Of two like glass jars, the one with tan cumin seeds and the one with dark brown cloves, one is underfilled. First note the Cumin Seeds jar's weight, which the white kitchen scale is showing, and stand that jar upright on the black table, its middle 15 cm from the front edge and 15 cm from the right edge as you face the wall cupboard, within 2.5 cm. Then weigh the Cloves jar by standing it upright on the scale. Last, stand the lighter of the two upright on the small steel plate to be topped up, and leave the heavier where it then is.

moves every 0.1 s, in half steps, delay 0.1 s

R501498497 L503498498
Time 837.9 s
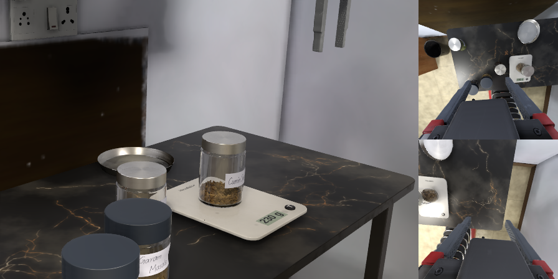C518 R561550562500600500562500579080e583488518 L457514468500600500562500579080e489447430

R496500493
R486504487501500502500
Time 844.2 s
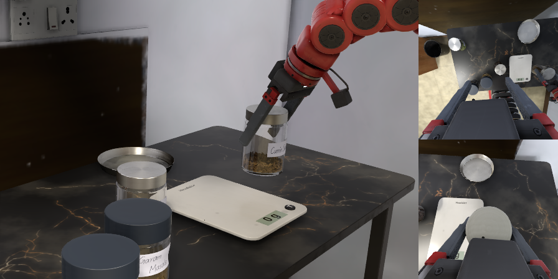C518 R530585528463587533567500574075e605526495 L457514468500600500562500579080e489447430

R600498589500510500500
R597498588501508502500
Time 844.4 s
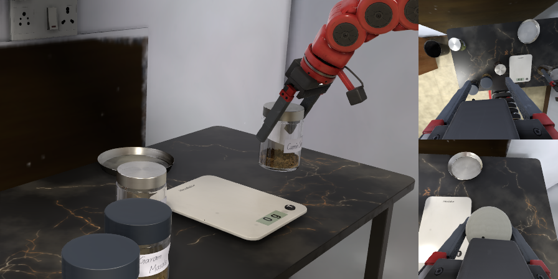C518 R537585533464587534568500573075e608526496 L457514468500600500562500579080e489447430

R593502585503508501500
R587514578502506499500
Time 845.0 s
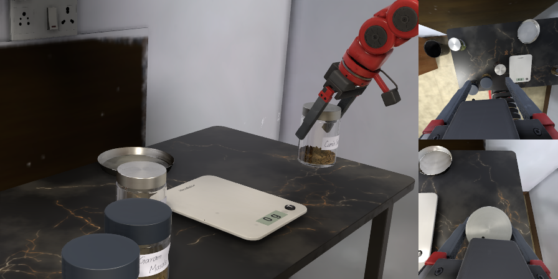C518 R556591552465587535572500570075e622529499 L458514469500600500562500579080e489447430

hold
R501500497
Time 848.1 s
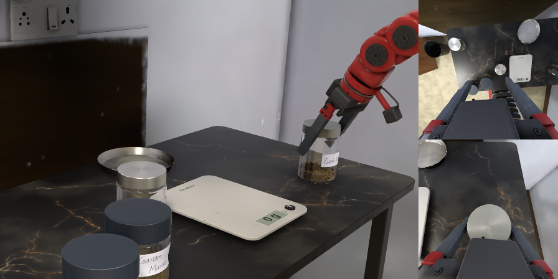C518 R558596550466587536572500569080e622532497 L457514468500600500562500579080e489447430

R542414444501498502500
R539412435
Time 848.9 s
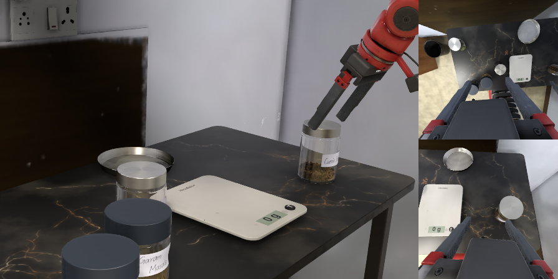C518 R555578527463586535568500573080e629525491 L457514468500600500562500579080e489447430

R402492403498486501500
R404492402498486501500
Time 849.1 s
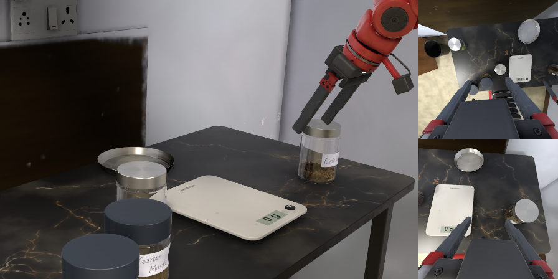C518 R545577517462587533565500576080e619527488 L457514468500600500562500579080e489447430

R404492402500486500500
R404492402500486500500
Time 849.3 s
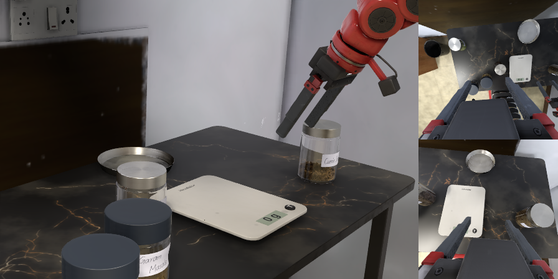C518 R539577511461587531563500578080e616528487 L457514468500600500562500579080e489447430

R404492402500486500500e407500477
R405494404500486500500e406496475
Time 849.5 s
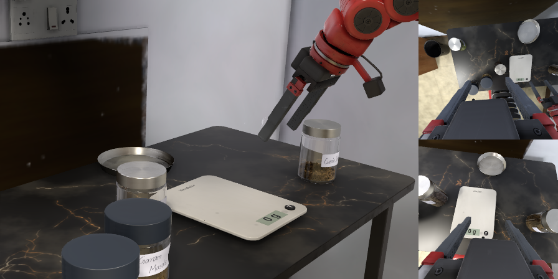C518 R530576503460587530559500580080e608529485 L457514468500600500562500579080e489447430

R405492404500486500500
R404492402498486501500
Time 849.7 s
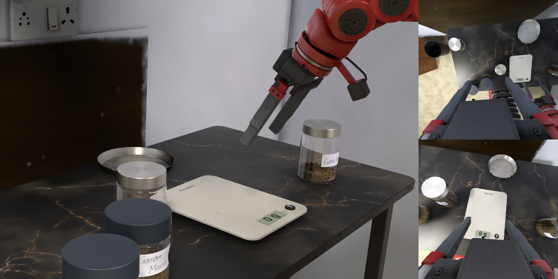C518 R520576493459587528555499583080e596528482 L457514468500600500562500579080e489447430

R404490402499486503500
R407494403500488500500
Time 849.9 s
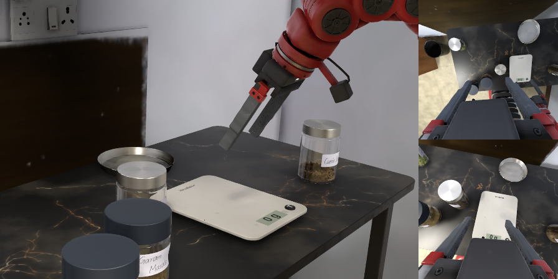C518 R512575485457587526552500585080e588528478 L457514468500600500562500579080e489447430

R405498409500490500500
R406502417500490500500
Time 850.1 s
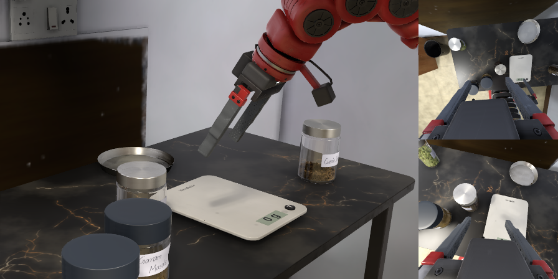C518 R503575477457587525549500587080e579528473 L457514468500600500562500579080e489447430

R421516441
R439522465
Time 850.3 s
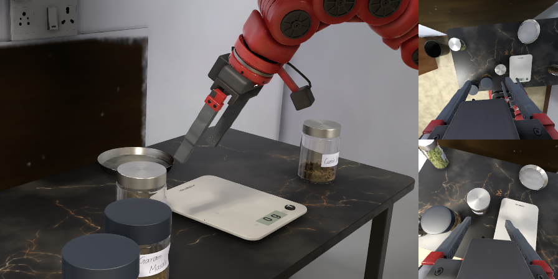C518 R496577471457587523547500588080e572527467 L457514468500600500562500579080e489447430

R459520488
R480518502
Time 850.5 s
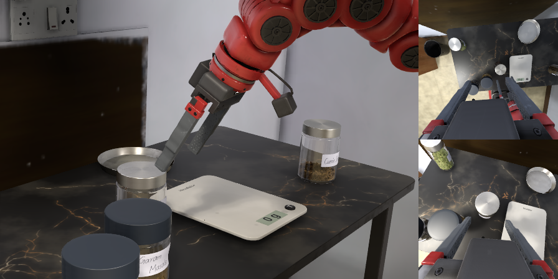C518 R491579469457587523547500588080e569528465 L457514468500600500562500579080e489447430

R491508505
R498504505
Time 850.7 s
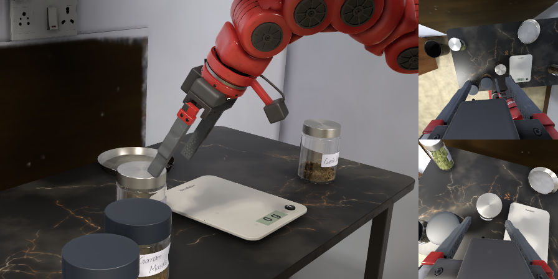C518 R490580469456587523547500588080e568528464 L457514468500600500562500579080e489447430

hold
hold
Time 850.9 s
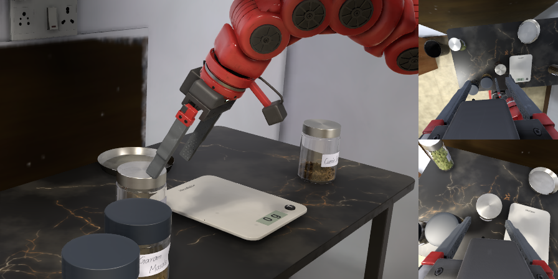C518 R490580469456587523547500588080e568528464 L457514468500600500562500579080e489447430

hold
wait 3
R504498503
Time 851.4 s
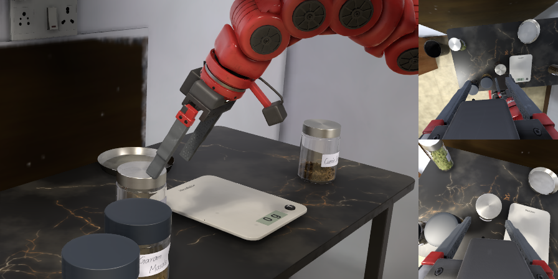C518 R490580469456587523547500588080e568528464 L457514468500600500562500579080e489447430

hold
R504498503
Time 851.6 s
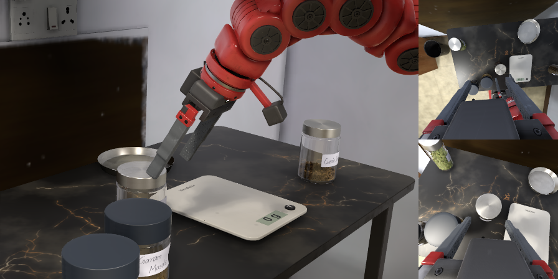C518 R490580470456587523547500588080e568528464 L457514468500600500562500579080e489447430

hold
hold
hold
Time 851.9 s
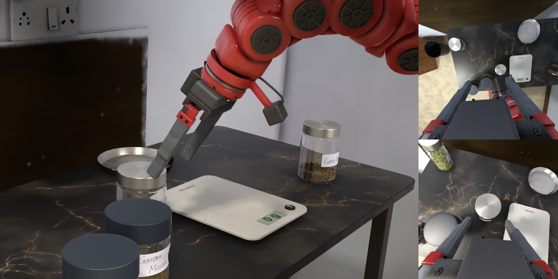C518 R490580470456587523547500588080e568528464 L457514468500600500562500579080e489447430

R497506502
R488516507
R475534512
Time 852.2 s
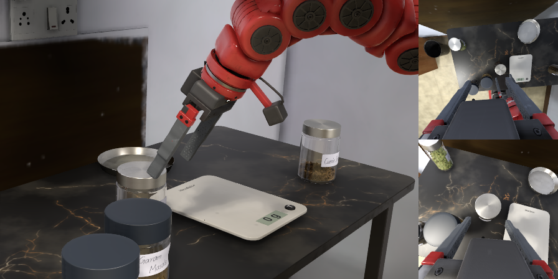C518 R490581470456587523547500588080e568529464 L457514468500600500562500579080e489447430

R461546517501500502500
R453556522
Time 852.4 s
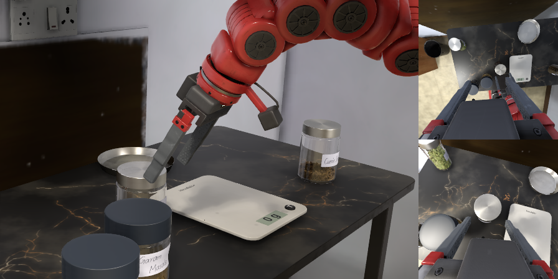C518 R488584471456587523547500588080e566529463 L457514468500600500562500579080e489447430

R453558522
R461552520501498502500
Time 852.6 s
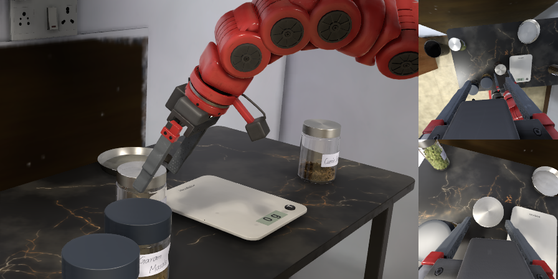C518 R483589473456587523547500588080e562530461 L457514468500600500562500579080e489447430

R469540515
R479528512
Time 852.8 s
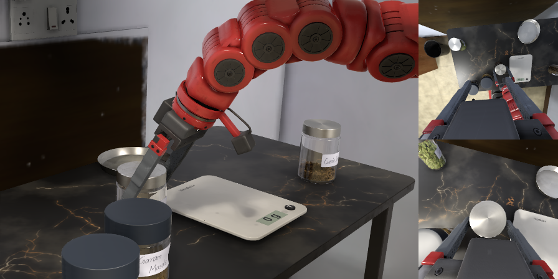C518 R480594475456587523547500588080e559530459 L457514468500600500562500579080e489447430

R486522508
R491512505
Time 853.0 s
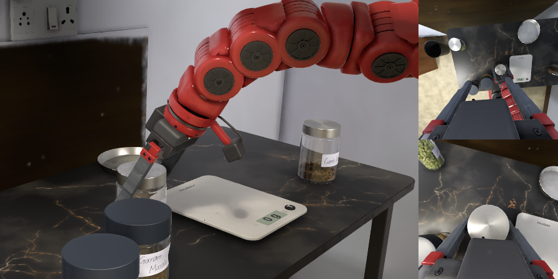C518 R478597476456587523546500589080e557530458 L457514468500600500562500579080e489447430

hold
hold
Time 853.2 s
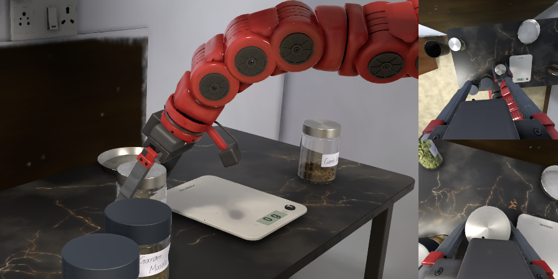C518 R477598476456587523546500589080e557530458 L457514468500600500562500579080e489447430

R503496501500500500476
hold
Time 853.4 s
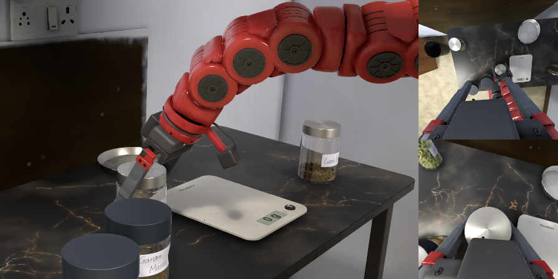C518 R477598476455586523546500589080e557530458 L457514468500600500562500579080e489447430

hold
hold
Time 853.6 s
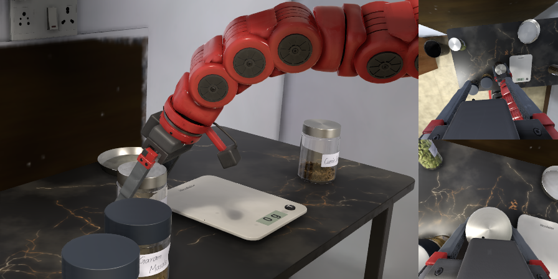C518 R477598476456587523546500589073e557530458 L457514468500600500562500579080e489447430

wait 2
R502486499
R503472501
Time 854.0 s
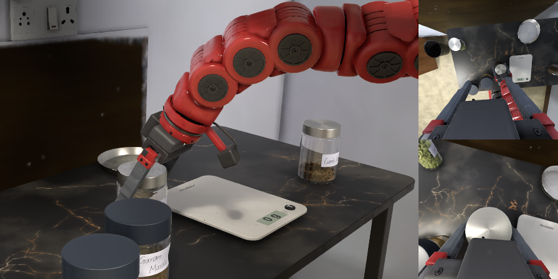C518 R477598477456587523546500589074e557530458 L457514468500600500562500579080e489447430

R509448509501502502500
R521432521501504502500
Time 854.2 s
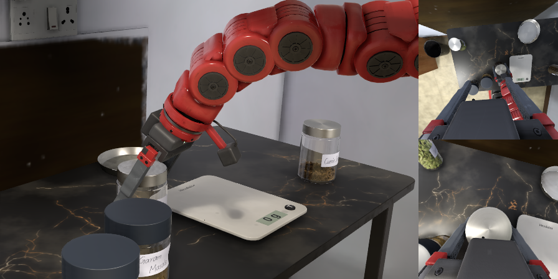C518 R477596477456587523546500589074e557530459 L457514468500600500562500579080e489447430

R540432539498508501500e533480555
R563446559498512501500e544484567
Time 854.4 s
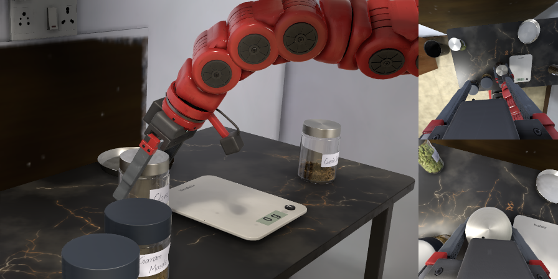C518 R478590478455586524548500588074e560528463 L457514468500600500562500579080e489447430

R581468579499516498500
R588480584500518500500
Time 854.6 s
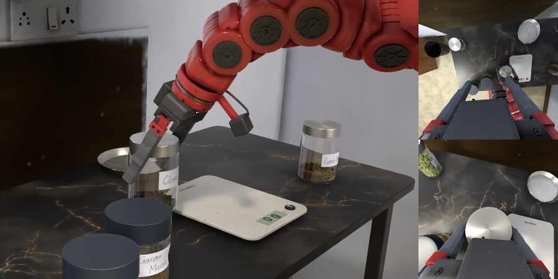C518 R484586483456586525551500586074e565527469 L457514468500600500562500579080e489447430

R594492590500518500500
R594496590500518500500
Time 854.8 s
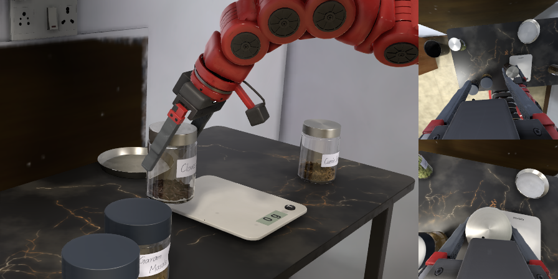C518 R489585489457586527554500584074e568527472 L457514468500600500562500579080e489447430

R585500583500514500500
R578510573499510498500
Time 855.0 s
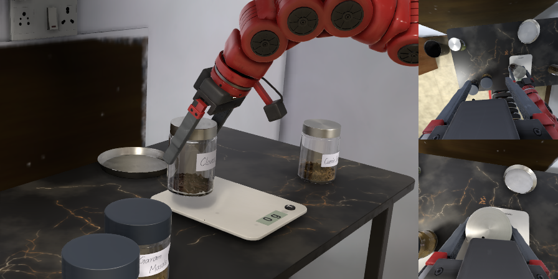C518 R498584498459586530559500581074e578528480 L457514468500600500562500579080e489447430

R556514551500506500500
R535518531
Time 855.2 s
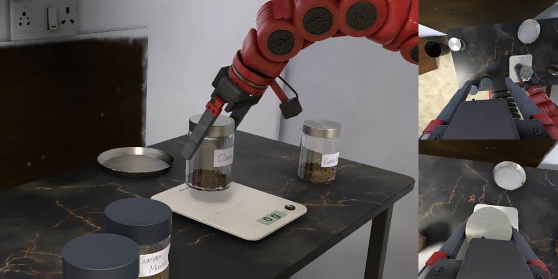C518 R503585503460586531561500579074e581528482 L457514468500600500562500579080e489447430

R517514514
R507506505
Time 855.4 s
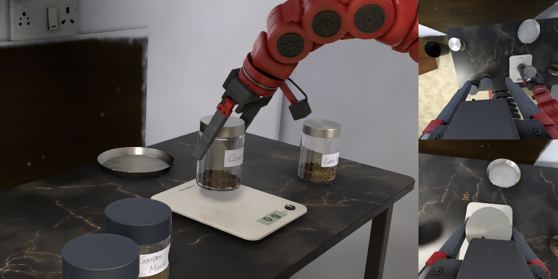C518 R507587506460586531562500579074e584529484 L457514468500600500562500579080e489447430

hold
hold
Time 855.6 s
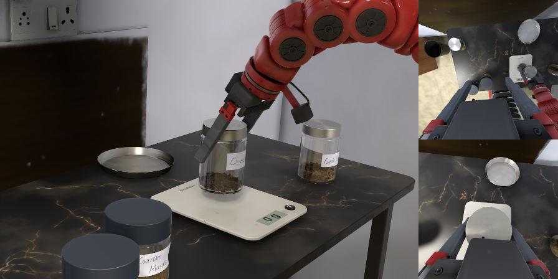C518 R507588507460586531562500578074e585529484 L457514468500600500562500579080e489447430

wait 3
R501496497
hold
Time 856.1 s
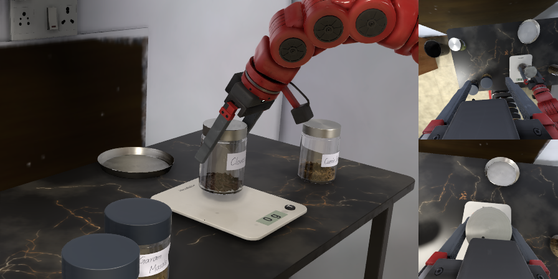C518 R508588507460586531562500578074e585529484 L457514468500600500562500579080e489447430

hold
hold
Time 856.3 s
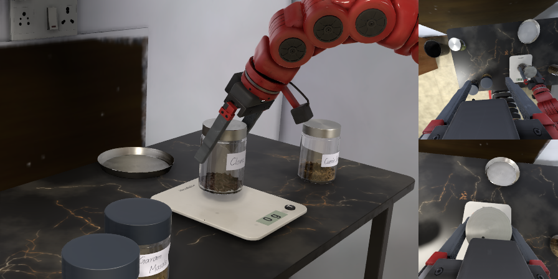C518 R507588507460586531562500578074e585529484 L457514468500600500562500579080e489447430

R503506498
R503516498
R503524498
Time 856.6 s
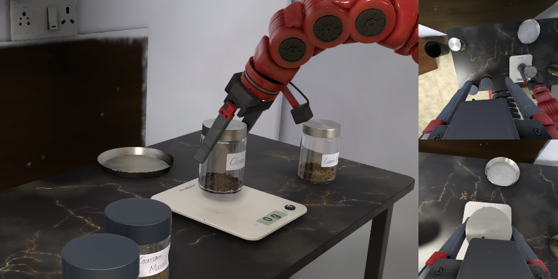C518 R507588507460586531562500578074e585530484 L457514468500600500562500579080e489447430

R502526499
R502520499
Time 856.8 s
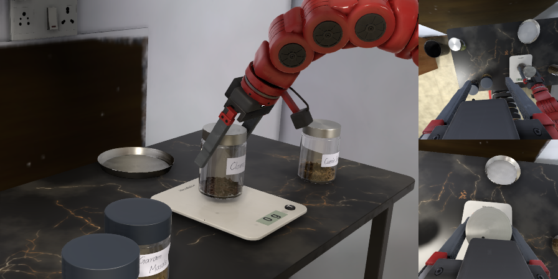C518 R508591507460586531562500578074e585531483 L457514468500600500562500579080e489447430

R502514499
hold
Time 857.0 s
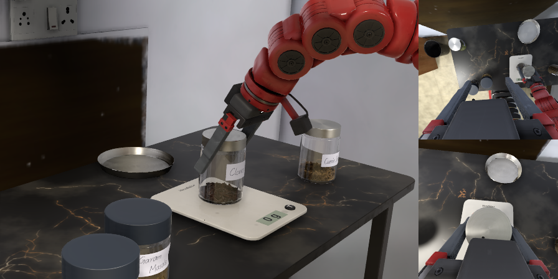C518 R508593507460586531562500578074e585532483 L457514468500600500562500579080e489447430

R502500499
hold
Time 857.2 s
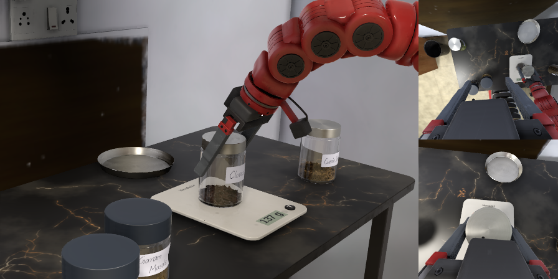C518 R508593507461586531562500578074e585532482 L457514468500600500562500579080e489447430

hold
R502500499500500500510
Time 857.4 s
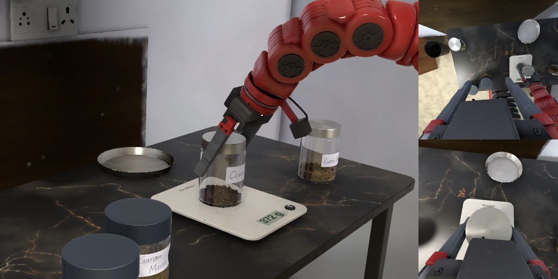C518 R508593507461586531562500578074e585532482 L457514468500600500562500579080e489447430

hold
hold
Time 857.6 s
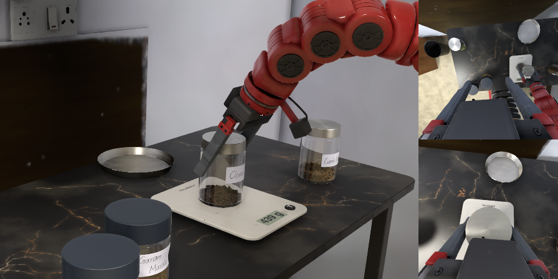C518 R508594507461586531562500578080e584532482 L457514468500600500562500579080e489447430

hold
R505492497
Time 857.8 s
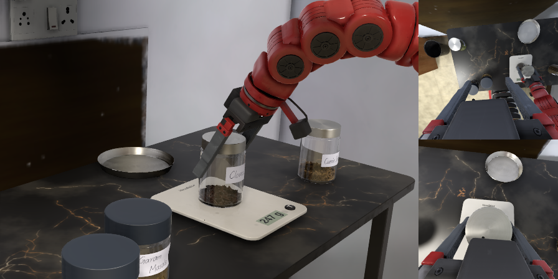C518 R508594507461586531562500578080e585532482 L457514468500600500562500579080e489447430

R511484491
R524468482e522484511
